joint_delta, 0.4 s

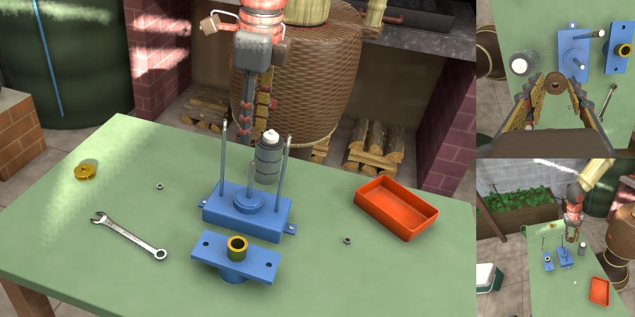R joints -11 11 35 94 0 40 -86, 555 102 170, 0 0 -100, 99 13 0, 40. Torso joints 258. Camera 1091 317 547, -72 -31 -62, -44 89 6

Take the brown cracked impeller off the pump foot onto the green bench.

R561497555551497401442494
